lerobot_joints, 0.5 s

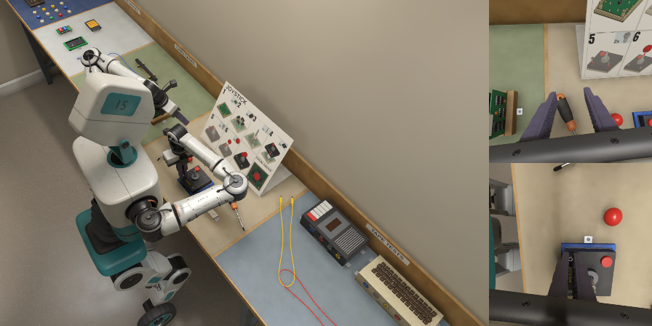R joints 93 9 -83 116 -84 95 19, 290 21 53, 0 0 -100, 100 -3 0, 8. L joints 127 65 -105 138 -93 82 84, 405 232 132, 47 -1 -88, 16 -98 10, 50. Torso joints 288. Base. Camera -99 -915 1483, 36 48 -80, 83 -55 5
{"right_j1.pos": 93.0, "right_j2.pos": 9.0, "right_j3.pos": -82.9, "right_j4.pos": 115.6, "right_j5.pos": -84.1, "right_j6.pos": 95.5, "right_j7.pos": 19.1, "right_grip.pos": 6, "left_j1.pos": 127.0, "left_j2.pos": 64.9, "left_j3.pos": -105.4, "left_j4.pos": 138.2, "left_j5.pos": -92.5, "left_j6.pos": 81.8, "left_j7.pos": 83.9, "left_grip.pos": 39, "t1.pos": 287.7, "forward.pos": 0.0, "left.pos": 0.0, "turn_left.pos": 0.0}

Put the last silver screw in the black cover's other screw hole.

{"right_j1.pos": 91.2, "right_j2.pos": 8.9, "right_j3.pos": -81.8, "right_j4.pos": 115.8, "right_j5.pos": -85.4, "right_j6.pos": 96.9, "right_j7.pos": -30.2, "right_grip.pos": 0, "left_j1.pos": 127.0, "left_j2.pos": 64.9, "left_j3.pos": -105.4, "left_j4.pos": 138.2, "left_j5.pos": -92.5, "left_j6.pos": 81.8, "left_j7.pos": 83.9, "left_grip.pos": 39, "t1.pos": 287.7, "forward.pos": 0.0, "left.pos": -0.1, "turn_left.pos": 0.0}
